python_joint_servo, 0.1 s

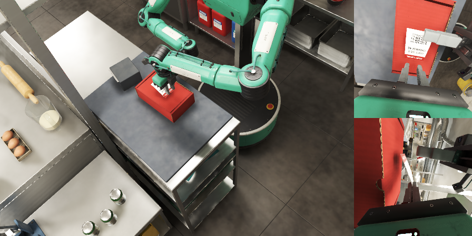R joints 33 23 -79 118 -51 -82 -28, 536 -12 1018, 100 5 -1, -1 31 95, 0. L joints 87 28 -93 103 86 -87 -12, 550 76 1026, 0 1 -100, -100 -6 0, 22. Torso joints 725. Base. Camera 987 808 2161, -27 -45 -85, -72 68 -14
right.servo_j([0.580, 0.401, -1.380, 2.060, -0.889, -1.429, -0.489])
right.gripper.move(0.000)
left.servo_j([1.518, 0.497, -1.631, 1.798, 1.503, -1.511, -0.202])
left.gripper.move(0.022)
torso.move(0.725)
base.move(0.000, 0.000, 0.000)

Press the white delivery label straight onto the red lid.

right.servo_j([0.564, 0.407, -1.389, 2.037, -0.912, -1.415, -0.460])
left.servo_j([1.487, 0.455, -1.646, 1.768, 1.470, -1.488, -0.186])
